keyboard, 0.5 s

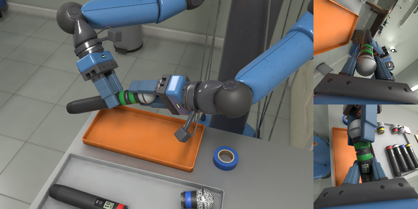R -99 517 539, 46 68 -57, -33 -46 -82, 35. L -39 489 533, -86 31 41, -40 -90 -18, 48. Camera 645, 0 70 71, 100 0 0

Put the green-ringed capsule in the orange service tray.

R> x10 L> a1 r2 s2 i46 q19 l8 x10
